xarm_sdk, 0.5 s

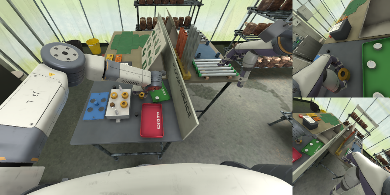R 398 -345 311, 0 0 -100, 100 0 0, 96, tips 15 -12 123, 21 106 124, 4 106 125, -13 107 122, -28 104 102. L 555 -20 33, -1 0 -100, -73 -68 0, 34, tips 15 -21 124, 23 -71 125, 6 -69 125, -10 -43 56, -22 -42 51. Base. Head -6 52. Camera 125 -8 556, 61 -6 -79, -10 -99 0
right.set_servo_cartesian([398.4, -344.7, 311.2, -180.0, 0.0, 90.0])
right.set_gripper_position(850)
right.move_thumb(14.9, -12.0, 123.1)
right.move_index(21.1, 105.6, 124.2)
right.move_middle(3.9, 106.3, 125.3)
right.move_ring(-12.5, 106.7, 121.6)
right.move_little(-28.2, 104.4, 102.2)
left.set_servo_cartesian([554.9, -20.0, 32.7, 179.8, 0.4, -46.9])
left.set_gripper_position(297)
left.move_thumb(14.8, -21.2, 123.7)
left.move_index(23.0, -70.6, 125.2)
left.move_middle(5.8, -68.7, 125.4)
left.move_ring(-9.9, -43.1, 56.1)
left.move_little(-21.7, -41.6, 50.8)
base.move(0.0, 0.0, 0.0)
head.move(-5.9, 52.1)

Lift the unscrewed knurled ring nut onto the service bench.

right.set_servo_cartesian([398.1, -344.6, 311.3, -180.0, 0.0, 90.0])
left.set_servo_cartesian([555.5, -20.3, 18.5, 180.0, -0.1, -48.0])
left.set_gripper_position(164)
left.move_thumb(15.9, -40.3, 118.8)
left.move_index(21.7, -59.1, 122.2)
left.move_middle(5.8, -60.4, 122.8)
left.move_ring(-10.1, -42.6, 55.8)
left.move_little(-21.4, -41.7, 50.7)
